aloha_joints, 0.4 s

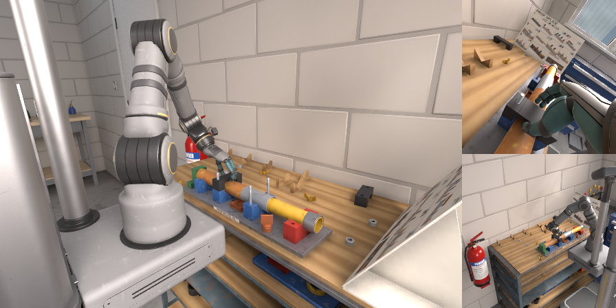R joints -46 20 -4 120 -39 66 163, 373 120 109, 25 -4 -97, -3 -100 4, 41, tips 14 13 104, 18 66 105, 4 67 105. Torso joints 575. Base. Camera -129 -468 411, 63 72 -28, 74 -67 -4
[-0.807, 0.354, -0.074, 2.092, -0.676, 1.159, 2.843, 0.51, 0.014, 0.013, 0.104, 0.018, 0.066, 0.105, 0.004, 0.067, 0.105, 0.575, 0.000, 0.000, 0.000]

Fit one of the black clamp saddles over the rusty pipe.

[-0.789, 0.343, -0.086, 2.045, -0.681, 1.193, 2.785, 0.73, 0.011, 0.001, 0.104, 0.018, 0.071, 0.105, 0.004, 0.072, 0.105, 0.575, 0.000, 0.000, 0.000]
